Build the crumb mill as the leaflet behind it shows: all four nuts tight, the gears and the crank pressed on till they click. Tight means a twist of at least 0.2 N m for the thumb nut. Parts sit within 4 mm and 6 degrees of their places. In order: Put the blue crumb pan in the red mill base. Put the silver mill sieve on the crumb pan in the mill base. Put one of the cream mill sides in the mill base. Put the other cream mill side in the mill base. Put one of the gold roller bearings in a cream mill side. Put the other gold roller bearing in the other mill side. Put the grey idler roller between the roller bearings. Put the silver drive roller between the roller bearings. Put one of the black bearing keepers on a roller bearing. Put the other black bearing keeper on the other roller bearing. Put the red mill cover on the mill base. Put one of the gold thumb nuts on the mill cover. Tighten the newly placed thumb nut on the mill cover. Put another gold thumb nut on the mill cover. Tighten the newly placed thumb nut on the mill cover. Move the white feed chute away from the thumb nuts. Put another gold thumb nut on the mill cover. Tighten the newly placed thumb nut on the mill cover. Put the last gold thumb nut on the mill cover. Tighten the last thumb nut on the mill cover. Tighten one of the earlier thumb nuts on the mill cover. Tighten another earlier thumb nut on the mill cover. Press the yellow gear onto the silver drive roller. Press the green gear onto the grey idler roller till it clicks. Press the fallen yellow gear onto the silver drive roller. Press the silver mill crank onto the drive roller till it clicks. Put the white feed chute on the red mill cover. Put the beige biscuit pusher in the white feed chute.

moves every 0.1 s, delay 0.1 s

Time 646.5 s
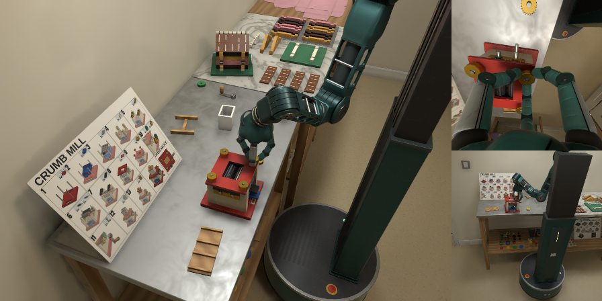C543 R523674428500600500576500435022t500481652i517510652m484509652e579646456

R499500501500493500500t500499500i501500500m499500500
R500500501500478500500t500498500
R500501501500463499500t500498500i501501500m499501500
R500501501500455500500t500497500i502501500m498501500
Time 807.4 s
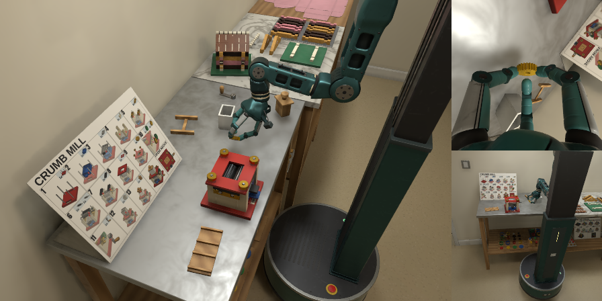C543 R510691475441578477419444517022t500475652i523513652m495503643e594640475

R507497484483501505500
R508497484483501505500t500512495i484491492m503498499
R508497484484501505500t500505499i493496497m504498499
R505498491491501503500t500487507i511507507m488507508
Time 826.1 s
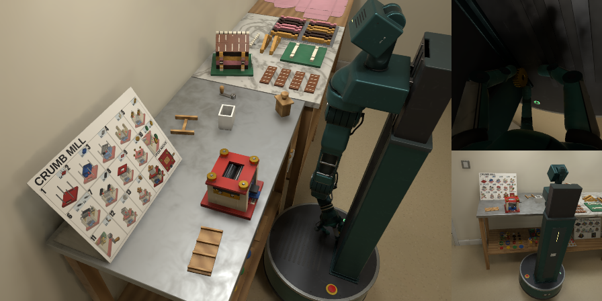C543 R633854481535593486489519598043t500470652i526515652m474515652e597750471

Rt500499500i496498500m505497500
Ri491495500m509495500
Rt500501500i498499500m502499500
Rt500507499i496498498m504497498
Rt500512496i492495495m509495494
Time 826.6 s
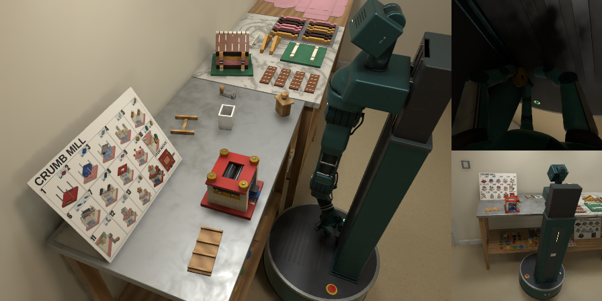C543 R633854481535593486489519598035t500472652i520512651m479512652e597750471

Rt500508498i495497498m506496497
Rt500504499i500500499m504498498
Ri503502501
hold
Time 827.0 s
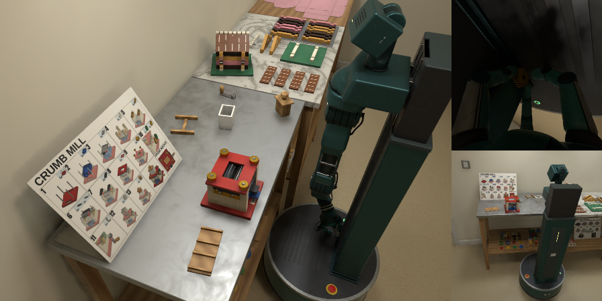C543 R633854481535593486489519598032t500472652i518510649m479512651e597750471

hold
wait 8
Rt500505498m503499499
hold
hold
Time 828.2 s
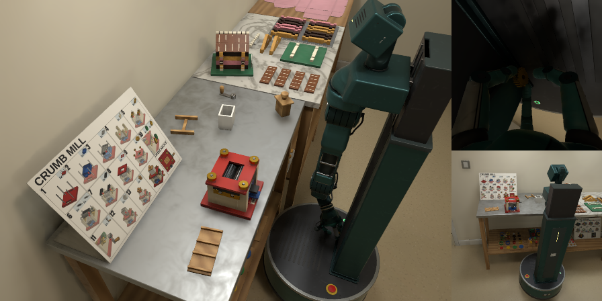C543 R633854481535593486489519598033t500472652i519511650m479512652e597750471

R498500500t500506498i499499500m506498498
R497500501
R497500501m506498498
R497500502m506498498
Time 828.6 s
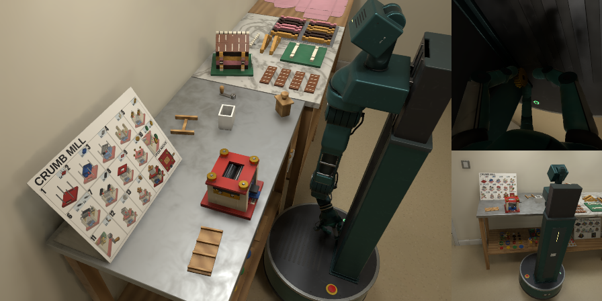C543 R632854481535593486489519598032t500473652i518510650m478512652e597750471

R497500502m506498498
R497500502m506498498
R496500501m506499499
R497499501m506499499
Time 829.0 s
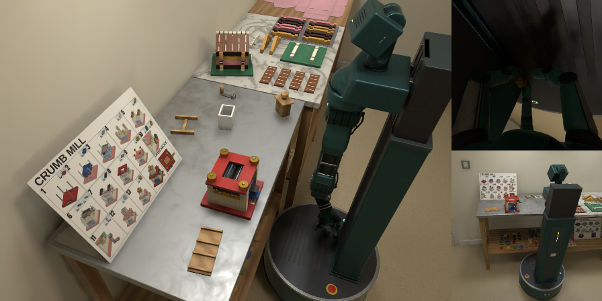C543 R631854482535593486489519598031t500474651i518510650m479512652e597750471

Rm506499498
R499500500t500504499i499500500m507499498
Rm507499498
R500500500m507499498
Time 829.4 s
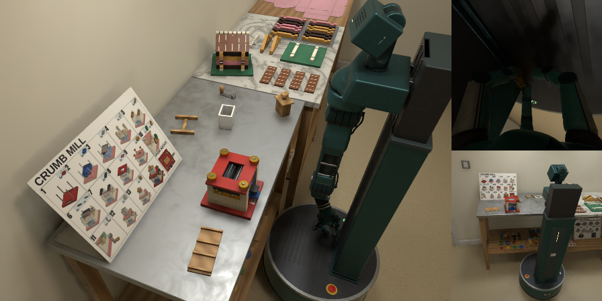C543 R630854482535593486489519598030t500474652i517510650m479512652e597750471

Rt500505499m507499498
Rm507499498
Rm507500498
R497500501m507500498
R493500503m507500498
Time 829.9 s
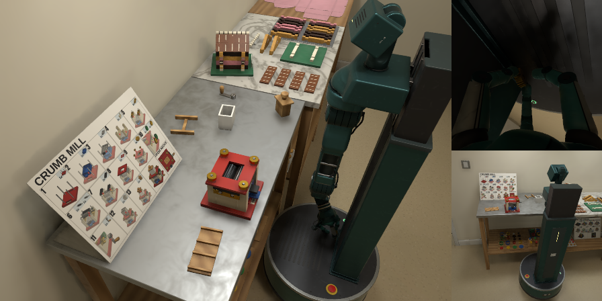C543 R630854482535593486489519598030t500474652i517510650m479512652e597750471

R491500504t500506498i499499500m508499498
R491500503m508499498
R491500503m508499498
R491500503m508499497
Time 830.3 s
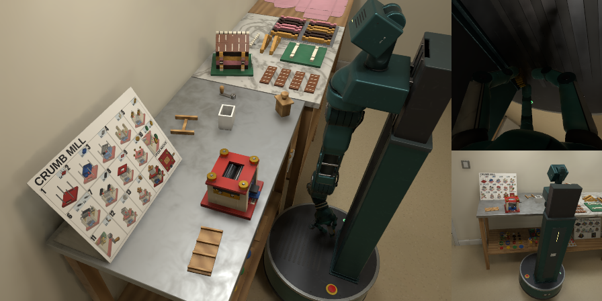C543 R626854484535593486489519598029t500475652i516509650m479512652e597750471

R492500504m508499497
R492500504m508499497
R491500504m508500497
R491500503m508500497
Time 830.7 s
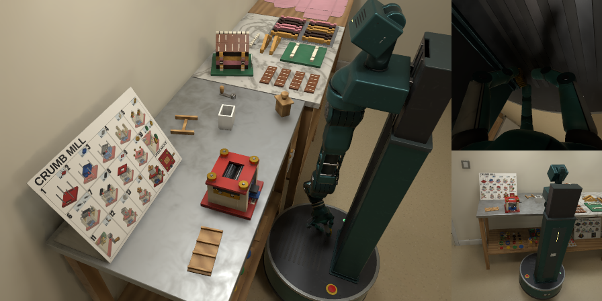C543 R623854485535593486489519598028t500475652i516509650m479512652e598750472

R492500503m508500498
R493500503m508500498
R496500502m508500498
Rm508499497
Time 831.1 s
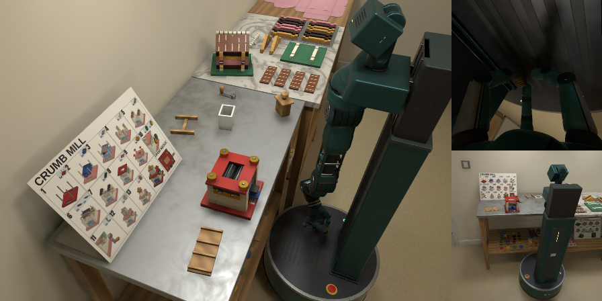C543 R619854486535593486489519598029t500475652i516509650m479512652e598750473

Rm508499497
Rm509499497
Rm508500497
Rm508500497
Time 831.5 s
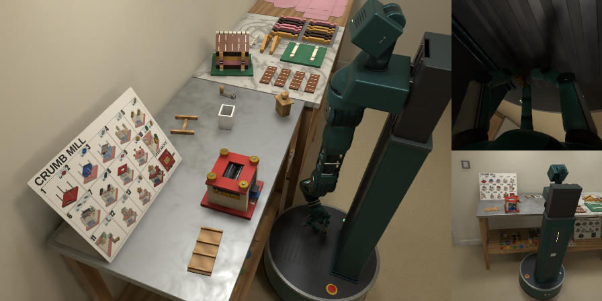C543 R619854486535593486489519598028t500475652i516509650m479512652e598750473

Rm508500497
R499502501m508500498
R499503501m508500498
R498503501t499505498m508499498
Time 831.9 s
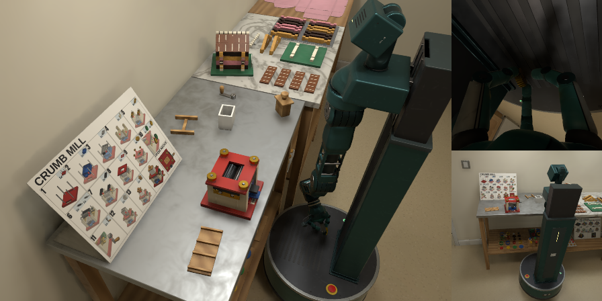C543 R619854487535593486489519598029t500475652i516509650m479512652e598750474

R497503501m509499498
R497503501m509499498
R498503501m509499497
Rm509499497
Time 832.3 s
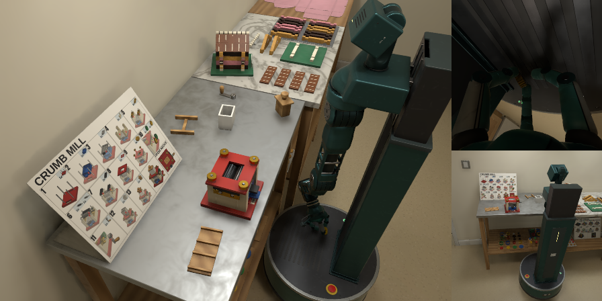C543 R618855487535593486489519598029t500475652i516509650m479512652e598750476

R499502500t500503499m507499498
Rt500501500m502500500
Rt500499500m499500500
Rt500499500i501501500m499501500
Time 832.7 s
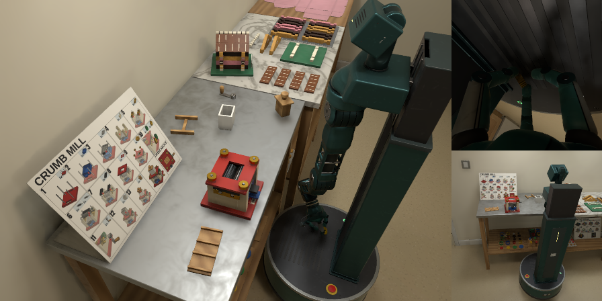C543 R617855487535593486489519598030t500474652i516509650m478513652e598750476

Rt500498500i502501500m498501500
Rt500498500i503502500m498501500
Rt500494500i508504501m494503500
Rt500493500i509505502m494503500
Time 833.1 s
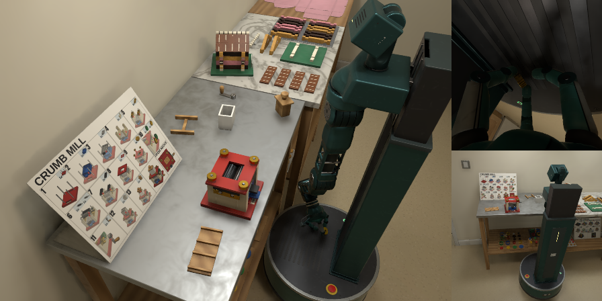C543 R618855487535593486489519598035t500472652i518510650m476514652e598750476

Rt500496500i509505502
hold
Rt500500501i506504502
R500500500i507504502
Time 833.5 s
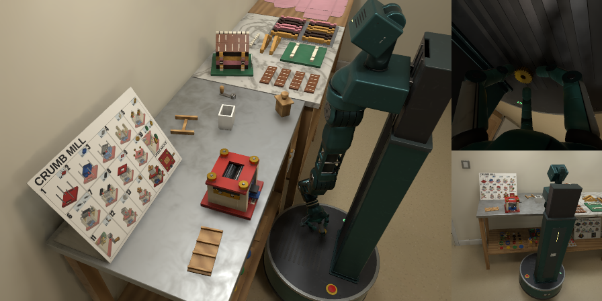C543 R618855487535593486489519598047t500466652i524514651m471517652e598750476

R500498500i508505502
R500495500i509505503
R500492500
R500490500501502499500i505503501
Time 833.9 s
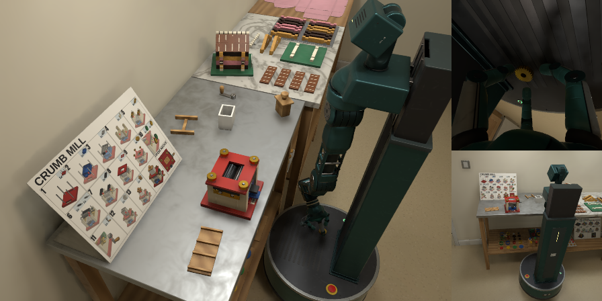C543 R618853487534593486489519598053t500466653i532519653m471517652e598750473

R500490500503506498500i498499499
R501491499505510497500i496498499
R501491499506512496500
R501492499507514496500
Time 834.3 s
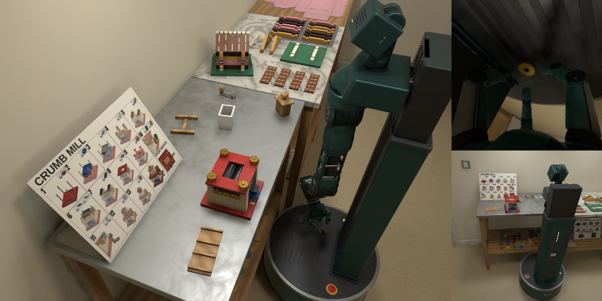C543 R618848487537592488505511599052t500466653i530517653m471517652e598750466

R501493499508515495500
R501494498507516494500
R501494499507516494500
R502495499507516494500
